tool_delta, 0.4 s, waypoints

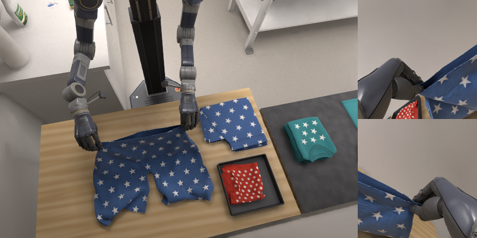R -311 821 236, 24 78 -58, 30 -63 -72, 0, tips 16 38 125, 22 52 126, 4 48 125, -13 47 122, -28 49 109. L 34 833 324, 0 72 -69, 0 69 72, 0, tips 15 -42 124, 22 -51 126, 4 -47 125, -13 -47 122, -28 -49 110. Base. Camera 1852, 1 92 40, 100 -1 0

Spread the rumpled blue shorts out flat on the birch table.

R500501499500500500501t505542476i496473487m502489494l500500500 L500499500500500500501t506460475i497526487m501512493r500499500l501499500 B500500500
